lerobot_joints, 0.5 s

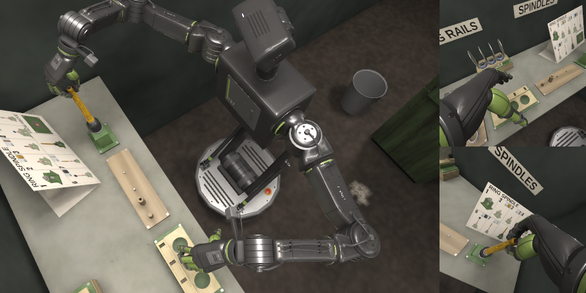R joints 100 63 -70 95 79 -85 29, 525 -344 1154, 1 1 -100, 100 3 1, 12, tips 15 31 125, 24 56 125, 6 59 125, -10 43 57, -21 42 52. L joints 84 77 -66 111 100 -64 32, 457 267 1090, -8 -43 -90, -98 18 0, 96, tips 15 12 123, 21 -106 124, 4 -106 125, -13 -107 122, -28 -104 102. Torso joints 413. Base. Camera 513 366 2005, -28 -30 -91, -80 60 5
{"right_j1.pos": 100.4, "right_j2.pos": 63.4, "right_j3.pos": -70.3, "right_j4.pos": 95.4, "right_j5.pos": 78.9, "right_j6.pos": -85.5, "right_j7.pos": 29.2, "right_grip.pos": 12, "right_thumb_x.pos": 15.2, "right_thumb_y.pos": 30.8, "right_thumb_z.pos": 124.6, "right_index_x.pos": 24.1, "right_index_y.pos": 56.3, "right_index_z.pos": 125.2, "right_middle_x.pos": 5.6, "right_middle_y.pos": 59.0, "right_middle_z.pos": 125.1, "right_ring_x.pos": -10.0, "right_ring_y.pos": 42.6, "right_ring_z.pos": 57.2, "right_little_x.pos": -21.4, "right_little_y.pos": 41.7, "right_little_z.pos": 51.8, "left_j1.pos": 84.0, "left_j2.pos": 76.9, "left_j3.pos": -66.0, "left_j4.pos": 110.8, "left_j5.pos": 100.3, "left_j6.pos": -63.6, "left_j7.pos": 32.2, "left_grip.pos": 100, "left_thumb_x.pos": 15.1, "left_thumb_y.pos": 12.0, "left_thumb_z.pos": 123.1, "left_index_x.pos": 21.1, "left_index_y.pos": -105.7, "left_index_z.pos": 124.2, "left_middle_x.pos": 4.0, "left_middle_y.pos": -106.2, "left_middle_z.pos": 125.3, "left_ring_x.pos": -12.5, "left_ring_y.pos": -106.9, "left_ring_z.pos": 121.5, "left_little_x.pos": -28.1, "left_little_y.pos": -104.4, "left_little_z.pos": 102.2, "t1.pos": 413.0, "forward.pos": 0.0, "left.pos": 0.0, "turn_left.pos": 0.0}

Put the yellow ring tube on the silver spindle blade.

{"right_j1.pos": 100.2, "right_j2.pos": 63.1, "right_j3.pos": -70.5, "right_j4.pos": 95.7, "right_j5.pos": 78.4, "right_j6.pos": -85.5, "right_j7.pos": 29.6, "right_grip.pos": 20, "right_thumb_x.pos": 15.0, "right_thumb_y.pos": 26.2, "right_thumb_z.pos": 124.7, "right_index_x.pos": 24.1, "right_index_y.pos": 60.6, "right_index_z.pos": 125.4, "right_middle_x.pos": 5.6, "right_middle_y.pos": 63.4, "right_middle_z.pos": 125.2, "right_ring_x.pos": -10.0, "right_ring_y.pos": 42.6, "right_ring_z.pos": 57.1, "right_little_x.pos": -21.0, "right_little_y.pos": 41.7, "right_little_z.pos": 51.9, "left_j1.pos": 84.0, "left_j2.pos": 76.9, "left_j3.pos": -66.0, "left_j4.pos": 110.8, "left_j5.pos": 100.2, "left_j6.pos": -63.7, "left_j7.pos": 32.2, "left_grip.pos": 100, "left_thumb_x.pos": 15.1, "left_thumb_y.pos": 12.0, "left_thumb_z.pos": 123.1, "left_index_x.pos": 21.1, "left_index_y.pos": -105.7, "left_index_z.pos": 124.2, "left_middle_x.pos": 4.0, "left_middle_y.pos": -106.2, "left_middle_z.pos": 125.3, "left_ring_x.pos": -12.5, "left_ring_y.pos": -106.9, "left_ring_z.pos": 121.5, "left_little_x.pos": -28.1, "left_little_y.pos": -104.4, "left_little_z.pos": 102.2, "t1.pos": 412.9, "forward.pos": 0.0, "left.pos": 0.0, "turn_left.pos": 0.0}
